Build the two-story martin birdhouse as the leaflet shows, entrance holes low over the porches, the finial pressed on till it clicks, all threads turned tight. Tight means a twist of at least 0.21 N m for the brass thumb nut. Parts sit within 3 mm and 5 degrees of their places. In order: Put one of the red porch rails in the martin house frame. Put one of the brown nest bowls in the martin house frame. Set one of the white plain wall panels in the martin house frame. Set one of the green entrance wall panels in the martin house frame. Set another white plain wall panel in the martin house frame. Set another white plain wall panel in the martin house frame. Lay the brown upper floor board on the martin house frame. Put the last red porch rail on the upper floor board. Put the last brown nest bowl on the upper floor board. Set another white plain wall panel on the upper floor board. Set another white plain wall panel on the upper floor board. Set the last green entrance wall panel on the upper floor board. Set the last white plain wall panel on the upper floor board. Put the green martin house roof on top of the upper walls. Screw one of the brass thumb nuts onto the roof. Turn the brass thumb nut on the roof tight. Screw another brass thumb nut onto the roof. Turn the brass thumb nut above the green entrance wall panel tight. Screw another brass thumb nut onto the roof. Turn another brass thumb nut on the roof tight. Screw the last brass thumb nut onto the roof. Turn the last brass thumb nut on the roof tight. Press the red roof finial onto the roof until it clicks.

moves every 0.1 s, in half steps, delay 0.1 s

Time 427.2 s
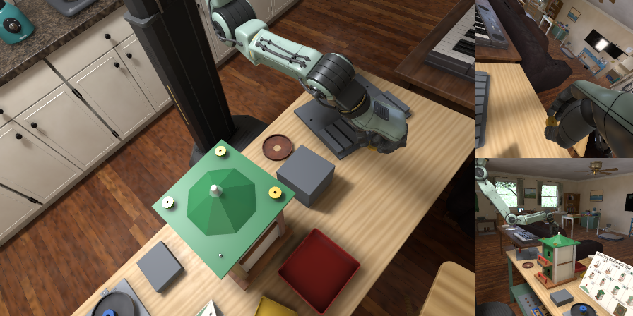C558 R555658346500600499596499472019t519537648i531574649m508576650r486552567e477611422

R422454411500514502500
R418454416498516502500t500507498
R414456420498516502500
R412456422500516502500
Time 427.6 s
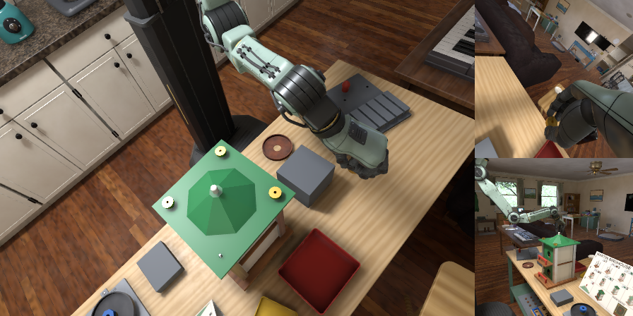C558 R537648327500600498592499461019t519536648i531574650m508576650r486552567e472607413

R411458424500516502500t500509498i499496499
R407458426498514502500t500510498m500494498
R403460430498514502500
R401462434500516500500t501512497i499495498m500493497
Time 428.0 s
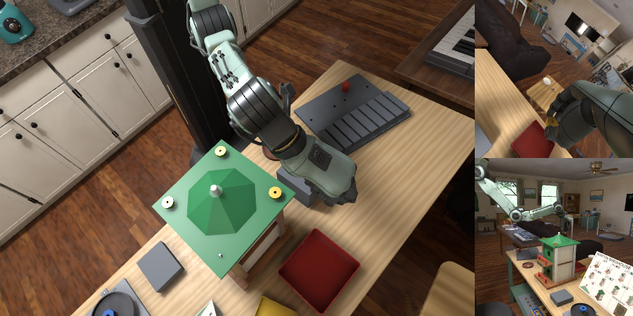C558 R517638310499600498587500451019t519537648i531573650m508576650r486552567e466602403

R397466437500516500500
R395470439500514502500i500495499
R391480441500514502500t500508498i500498499m500495498
R389490445500514500500t500509497i500497499m500494498
